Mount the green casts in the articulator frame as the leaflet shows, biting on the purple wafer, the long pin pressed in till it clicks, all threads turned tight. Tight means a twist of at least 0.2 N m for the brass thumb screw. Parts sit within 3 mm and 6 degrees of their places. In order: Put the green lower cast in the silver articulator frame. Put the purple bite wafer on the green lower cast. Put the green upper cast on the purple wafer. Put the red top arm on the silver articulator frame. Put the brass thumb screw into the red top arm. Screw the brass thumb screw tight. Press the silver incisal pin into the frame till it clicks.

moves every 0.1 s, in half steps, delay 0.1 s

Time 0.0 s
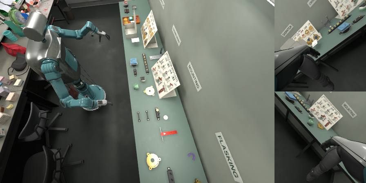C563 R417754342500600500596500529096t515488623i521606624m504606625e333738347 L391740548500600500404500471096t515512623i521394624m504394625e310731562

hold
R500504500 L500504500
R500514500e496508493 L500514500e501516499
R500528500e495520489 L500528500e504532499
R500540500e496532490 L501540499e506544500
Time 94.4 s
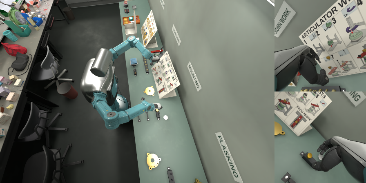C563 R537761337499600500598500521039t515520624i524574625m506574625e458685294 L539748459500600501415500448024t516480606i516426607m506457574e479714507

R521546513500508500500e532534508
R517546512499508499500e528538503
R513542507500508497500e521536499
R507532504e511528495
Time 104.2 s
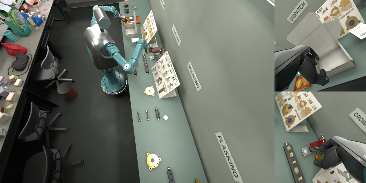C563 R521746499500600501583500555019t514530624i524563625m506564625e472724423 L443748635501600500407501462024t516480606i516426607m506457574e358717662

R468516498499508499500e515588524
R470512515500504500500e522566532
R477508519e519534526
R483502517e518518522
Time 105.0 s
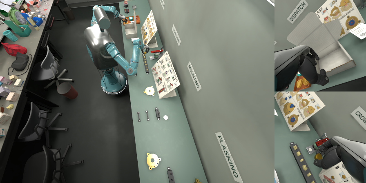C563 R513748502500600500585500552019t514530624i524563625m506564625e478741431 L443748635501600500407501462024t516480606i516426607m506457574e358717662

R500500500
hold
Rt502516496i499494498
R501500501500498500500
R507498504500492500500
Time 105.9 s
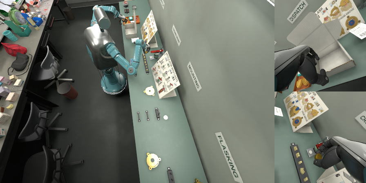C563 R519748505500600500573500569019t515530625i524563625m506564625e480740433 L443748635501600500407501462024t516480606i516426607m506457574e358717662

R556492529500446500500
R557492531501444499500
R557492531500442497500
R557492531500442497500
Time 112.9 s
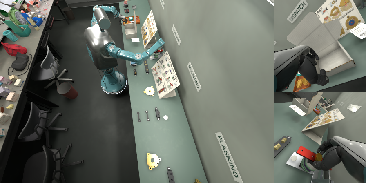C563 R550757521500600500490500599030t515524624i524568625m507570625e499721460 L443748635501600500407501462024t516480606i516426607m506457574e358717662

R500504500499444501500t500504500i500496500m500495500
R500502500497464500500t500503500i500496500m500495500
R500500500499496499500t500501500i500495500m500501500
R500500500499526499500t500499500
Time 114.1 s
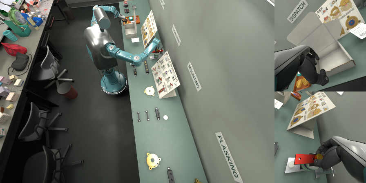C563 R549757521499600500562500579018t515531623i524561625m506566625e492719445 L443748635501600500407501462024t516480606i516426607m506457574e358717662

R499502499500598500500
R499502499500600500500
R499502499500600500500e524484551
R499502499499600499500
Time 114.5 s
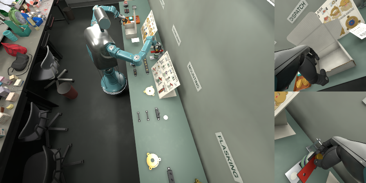C563 R550757521499600501598501519018t515531624i524561625m506566626e495717451 L443748635501600500407501462024t516480606i516426607m506457574e358717662

R499502499497600500500m500487496
R497504500499598501500t501510497i498495498m500491497
R496502498499588501500t500503499i499498499m500497499
R494502497497576500500t500499500i500501500m499500500e514488570
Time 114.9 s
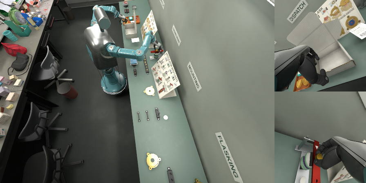C563 R550757521500600501583501444019t516531624i524562625m507567626e500716467 L443748635501600500407501462024t516480606i516426607m506457574e358717662

R494502497497558500500t499498500m499501500
R496502498497538500500t499498500i500501500m500502500
R496500498499506501500t499498500i499501500m500503500
R497498500500476500500t499495500i499505499m500504499
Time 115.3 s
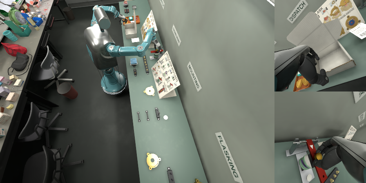C563 R550757521500600500564500423023t516529624i525565626m506568626e502715475 L443748635501600500407501462024t516480606i516426607m506457574e358717662

R499498499500450500500i499505499m500502499
R499500499500432500500i499505500e487496438
R500500497500416500500
R500500497500406500500i499500500
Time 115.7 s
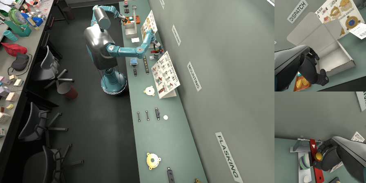C563 R549757521500600500589500454032t515524624i524571625m506571625e499714462 L443748635501600500407501462024t516480606i516426607m506457574e358717662

R500500497501404501500t500499501i500499500
R499500499501402501500
R500500500501402501500e473508443
R501500499501402499500
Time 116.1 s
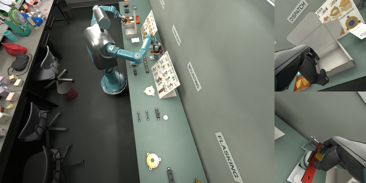C563 R549757521499600499597501524033t515523624i524571625m506571625e493717448 L443748635501600500407501462024t516480606i516426607m506457574e358717662

R501498499503402500500
R503500497501402501500
R504500499501402501500
R503500500500402500500
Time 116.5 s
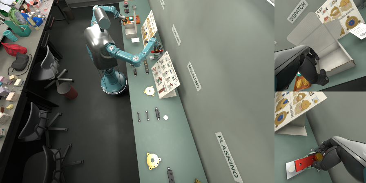C563 R549757520499600499557501582033t515523625i524571625m506571625e492719446 L443748635501600500407501462024t516480606i516426607m506457574e358717662

R501500501501402499500
R501500501501404499500t500504500i500497500m500497500e534498573
R501502501500414500500t500506500i500495500m500496500
R500500500500426500500m500496500
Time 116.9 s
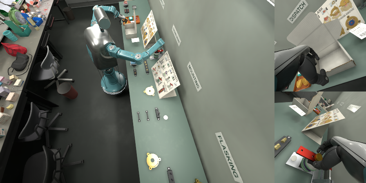C563 R550757521500600500483500599028t515526625i524568625m506569625e499720460 L443748635501600500407501462024t516480606i516426607m506457574e358717662

R500502500500442500500t500505500i500495500m500496500
R500502500499460499500t500500499i500495500m500496500
R500500500497480500500i500495500m500498500
R500500500t500499500i500495500m500501500
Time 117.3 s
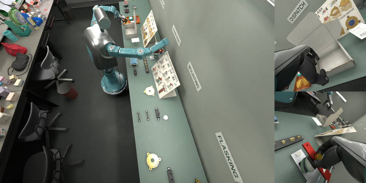C563 R550757521500600501454499589022t516528625i524563625m506566625e502719472 L443748635501600500407501462024t516480606i516426607m506457574e358717662

Rt500502500i499500500m500499500
Rt500510498i499497499m500496499
Rt501515496i499495498m500493498
Rt501512497i499495498m500495498
Rt501512497i499494498m500494498
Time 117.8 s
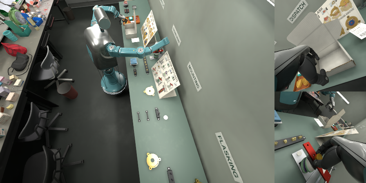C563 R550757520499600500453500588019t516529624i524562625m506565625e502719472 L443748635501600500407501462024t516480606i516426607m506457574e358717662

R501502499
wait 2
R503500500500514497500
R503498500500530497500
R500498500501550499500t500512496
R500498500500568500500t501514496i499493498m499492497e479500420
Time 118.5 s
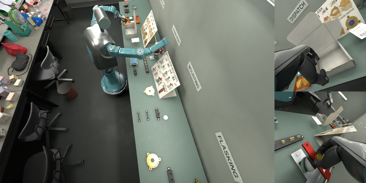C563 R550757521501600499467501594019t516529624i524562625m507565625e500720464 L443748635501600500407501462024t516480606i516426607m506457574e358717662

R501500499500582500500t501516495
R501500499503592500500t501516495i498492497m499491496
R500498497503598500500
R500500497501600499500e474486453
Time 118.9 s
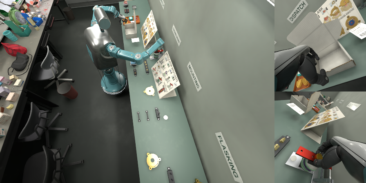C563 R550757521500600499527501596019t516530624i524562625m506565625e494720448 L443748635501600500407501462024t516480606i516426607m506457574e358717662

R500500500501600499500
R500500500501598499500
R500500500500598500500
R501500499500600500500
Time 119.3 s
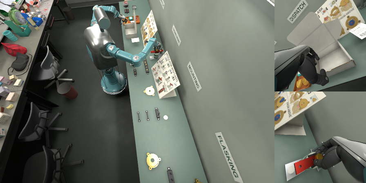C563 R550757521500600500584500554018t515530624i523562625m506565625e492717447 L443748635501600500407501462024t516480606i516426607m506457574e358717662

R500500497500600500500e524484551
R499500499500600500500
R499500499499600499500
R497500500497596500500t501512497i499494499m500493498
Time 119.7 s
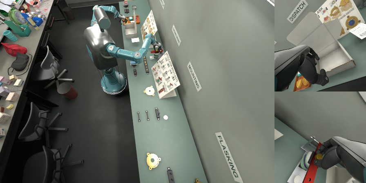C563 R550757521500600501599501484019t516530624i523562625m506565625e498715459 L443748635501600500407501462024t516480606i516426607m506457574e358717662

R497500500497588500500t500504499i500498499m500498499e521488582
R497500500499576501500t500499500i500501500m500501500
R497498497499560501500t499498500m500501500e507488554
R497498497499540501500t499498500i499501500m500501500
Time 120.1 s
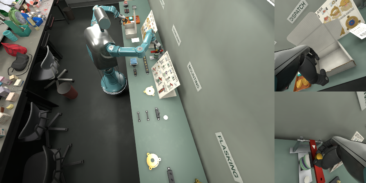C563 R550757521500600501572501431021t516529624i524564625m506567625e501713473 L443748635501600500407501462024t516480606i516426607m506457574e358717662

R497498500499508501500t499498500i499502500m500502500
R499498501500478500500t500496500i500503500m500504500
R499498499500452500500t500497500i500503500m500502500
R499500499500434500500i500502499
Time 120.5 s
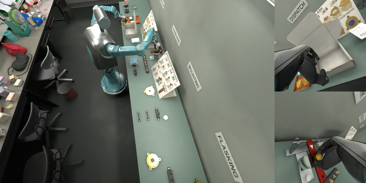C563 R550757521500600500573500431028t515526624i524567625m506569625e501712470 L443748635501600500407501462024t516480606i516426607m506457574e358717662

R500500500500418500500t500499500e483502428
R500500500500408500500t500499500i500501500
R500500497500402500500m500501500
R500500497501402501500t500499500i500501501
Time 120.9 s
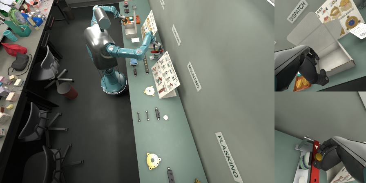C563 R550757521500600499599500487030t515525624i524569625m506570625e496714455 L443748635501600500407501462024t516480606i516426607m506457574e358717662

R500500497501402501500t500499500e472510439
R500500500501402501500
R501498499503402500500
R501500499503402500500
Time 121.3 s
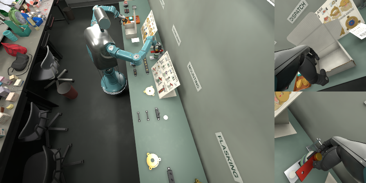C563 R549757521500600498583501556032t515524624i524570626m506571625e492717445 L443748635501600500407501462024t516480606i516426607m506457574e358717662

R503500497501402501500
R503498500501402501500
R503498500501402499500
R501500501501404499500t500502501i500496500m501497500e531500570
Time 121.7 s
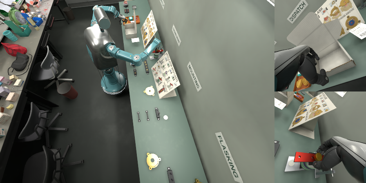C563 R550757520500600499526501597032t515524624i524570626m506571625e495719451 L443748635501600500407501462024t516480606i516426607m506457574e358717662

R501502501500412500500t500504501i500494500m501495500
R501502501500424500500i500494500
R500504500500442500500t500506500i500494500m500495500
R500502500499462499500t500506500i500498500m500495500
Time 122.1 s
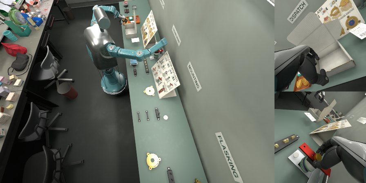C563 R550757521500600501466499594024t515527625i524565626m507566625e501719468 L443748635501600500407501462024t516480606i516426607m506457574e358717662

R500500500497492500500t500502499i500498499m500499500
R500500500497522500500t500508497i499495498m499497498
R500502497499548499500t501515495i499492497m499494497
R500500497500566500500t502520494i499490497m499491496e475500416
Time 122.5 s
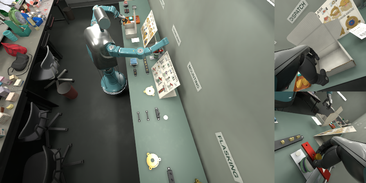C563 R550757521500600500467500594021t515528624i524563625m506565625e500719464 L443748635501600500407501462024t516480606i516426607m506457574e358717662

R499500499500582500500
R500500500500594500500
R499500499501598499500t502517495
R499500499501598499500i498490497
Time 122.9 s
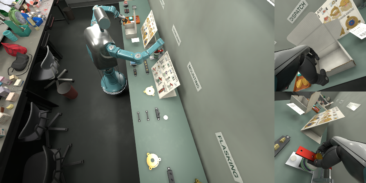C563 R550757521500600499528501596019t515530624i524563625m506565625e493718448 L443748635501600500407501462024t516480606i516426607m506457574e358717662

R499500501501598499500
R499500501501596499500e495486491
R499500499500596500500
R500500500500598500500
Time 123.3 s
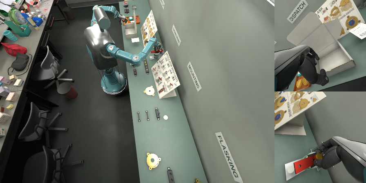C563 R550757521500600499583500555019t514530624i524563625m506565625e492716446 L443748635501600500407501462024t516480606i516426607m506457574e358717662

R500500500500600500500
R500500500500600500500t504517495e526480561
R500500500499600499500
R497500500499598499500t503514496i498492498m500493498
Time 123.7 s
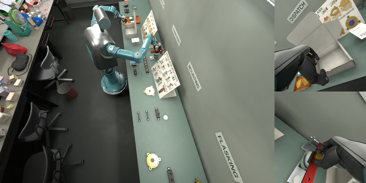C563 R550757521499600500597501477019t515530624i524563625m506565625e497713458 L443748635501600500407501462024t516480606i516426607m506457574e358717662

R499500501499590499500t500505499i499497499m500497499
R499500501497578500500t499500500i500500499m500501500e514490572
R497500500499560501500t499499500i500501500m500501500
R497500500499542501500t499498500i500502500m500502500e502480540
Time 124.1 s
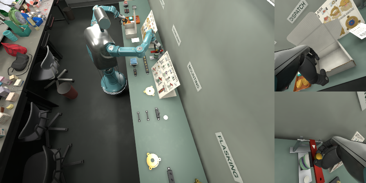C563 R550757521500600500573500432021t515529625i525565625m506566625e501711473 L443748635501600500407501462024t516480606i516426607m506457574e358717662

R499500499500512500500t500498500i500502500m500502500
R500496500499480499500t500494500i500505500m500505500
R500498500500454500500t500495500i499505500
R500498500500436500500m500502500
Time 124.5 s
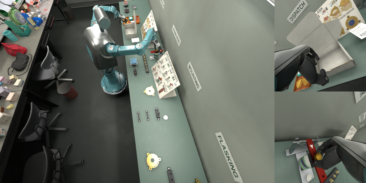C563 R550757521499600500576500435031t514524625i524570626m506571625e500709471 L443748635501600500407501462024t516480606i516426607m506457574e358717662

R500498497500420500500i499501500
R500500497500408500500t501500500
R499500499501404501500
R500500500501402501500
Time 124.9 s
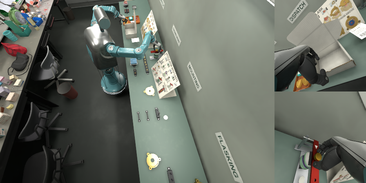C563 R550757521500600499599500485033t515523624i524571626m506571625e496712455 L443748635501600500407501462024t516480606i516426607m506457574e358717662

R501500499503402500500
R501500499503402500500
R501500499501404499500e484510469
R501500499501406499500
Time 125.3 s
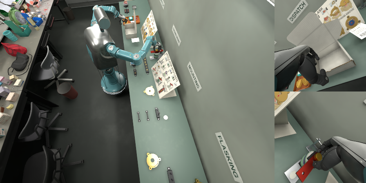C563 R550757521500600499584501554033t515523624i524571626m506571625e491716445 L443748635501600500407501462024t516480606i516426607m506457574e358717662

R503498497501408501500
R503500497501406501500
R503500500500404500500
R501500501500404500500t500501500i500498500m500499500
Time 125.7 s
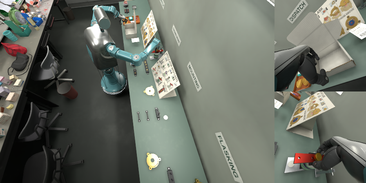C563 R550757520500600499522501598033t515523624i524571626m506571625e494718450 L443748635501600500407501462024t516480606i516426607m506457574e358717662

R500500503500410500500t500505500i500494500m500495500e532498580
R500502503500418500500
R500502500500436500500t500505500i500494500m500495500
R500504500500454500500t500505500i500494500m500495500
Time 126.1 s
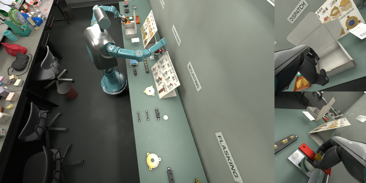C563 R550757521500600500468500595024t515527625i524566626m506566625e501718467 L443748635501600500407501462024t516480606i516426607m506457574e358717662

R501502499499472499500t500499500i500494500m500495500
Rt500505499i500497499m500498499
Rt500512497i499495498m500496498
Rt501520494i499493497m500494497
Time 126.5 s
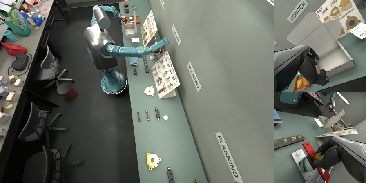C563 R550757521500600501453500588021t516527625i524563626m506564625e502717472 L443748635501600500407501462024t516480606i516426607m506457574e358717662

Ri498492497m500493497
R500500500500510500500t501519494i498490497m500491497
R500500500500524500500
R499500499499544501500t501518494
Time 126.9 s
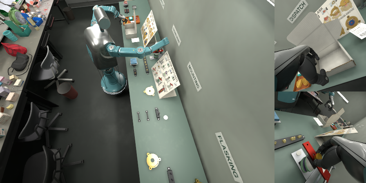C563 R550757521500600500460500592019t515530624i524563625m506564625e501718469 L443748635501600500407501462024t516480606i516426607m506457574e358717662

R499500499499562501500e478498422
R499500499500578500500
R499500499500590500500
R499500499500596500500
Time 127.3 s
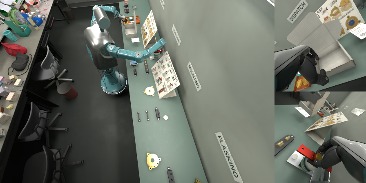C563 R550757521499600499522501597019t515530624i524563626m506565625e495717452 L443748635501600500407501462024t516480606i516426607m506457574e358717662

R499500499501596499500
R499500499501594499500e480488464
R499500499500594500500
R499500499500596500500
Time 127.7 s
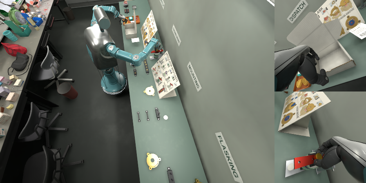C563 R550757521499600499574501568019t515530624i524563626m506565626e491715445 L443748635501600500407501462024t516480606i516426607m506457574e358717662

R500500500500598500500
R500500500500598500500t502517495m499489496e519480540
R499500499500598500500
R499500499499600501500
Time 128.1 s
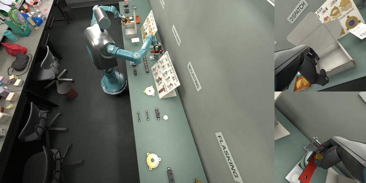C563 R550757521499600501600501494019t516530624i524563626m506564626e495712452 L443748635501600500407501462024t516480606i516426607m506457574e358717662

R500500500499600501500e528480584
R499500501497594500500t500509497i499495498m500495498
R497500500497584500500t500501500i500501500m500501500
R497500500497568500500t500499500
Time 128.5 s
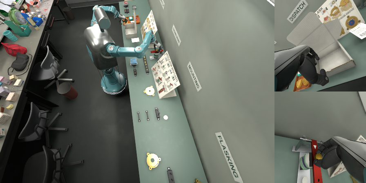C563 R550757521500600501580501440020t516529624i524564626m506565626e500710469 L443748635501600500407501462024t516480606i516426607m506457574e358717662

R497500500499552501500t500499500i500502500m500502500e507496551
Rt500498500i500502500m500502500e501484527
R500498500500492500500t500497500i500502500m500503500
R500496500499464499500t500495500i500505500m500505500
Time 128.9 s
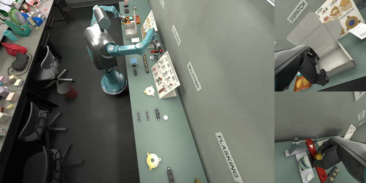C563 R550757521499600501567501426025t516527624i524567626m506568626e501708474 L443748635501600500407501462024t516480606i516426607m506457574e358717662

R499498499500442500500m500503500e490496446
R499500499500424500500i500503500
R500500497500412500500
R501498499500406500500m501500500
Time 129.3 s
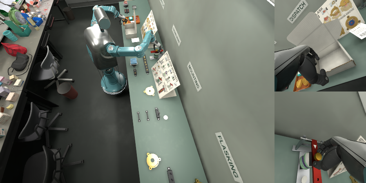C563 R550757521499600500595500469033t515523624i524571626m506571626e498708461 L443748635501600500407501462024t516480606i516426607m506457574e358717662

R500498500501402501500i500499500
R499500499501402501500
R500500497503402500500
R501500499503404500500
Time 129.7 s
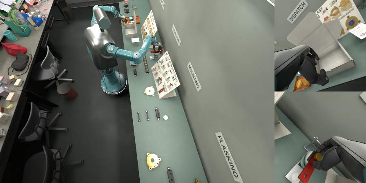C563 R549757521499600499592501540032t515523624i524570626m507571626e492713447 L443748635501600500407501462024t516480606i516426607m506457574e358717662

R501500499500406500500
R501500499500406500500e503506503
R503500500501406501500
R503500500501406501500
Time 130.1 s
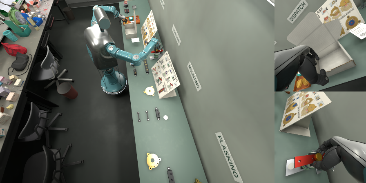C563 R550757520499600499545501589032t515523624i524570626m507571626e492715447 L443748635501600500407501462024t516480606i516426607m506457574e358717662

R503502500500404500500
R501500501501406499500t500505500i500494500m500495500
R500502500501414499500i500493500m500494500
R500502500500428500500i500493500m500494500e525496584
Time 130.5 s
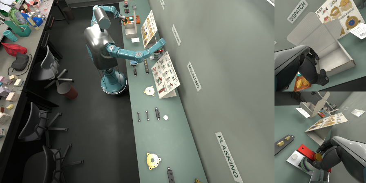C563 R550757520500600500480500598025t515526624i524566626m507567626e499718461 L443748635501600500407501462024t516480606i516426607m506457574e358717662

R500502500499448501500t500504500i500493499m500494499
R500500500499472499500t500501500i500499499m500499499
R499500499499502499500t500506499i499495499m500497499
R500500497499530499500t500513496i498493498m499495498
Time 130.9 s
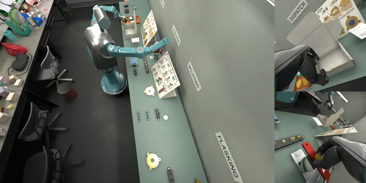C563 R550757521500600500459500591022t516527625i524564626m507565625e501717469 L443748635501600500407501462024t516480606i516426607m506457574e358717662

R501500499500554500500t501519494i498490497m499491497
R501500499500572500500m499491496e475496419
R500500497500588500500t503518495i498489497m500490496
R499500499500596500500t503517495
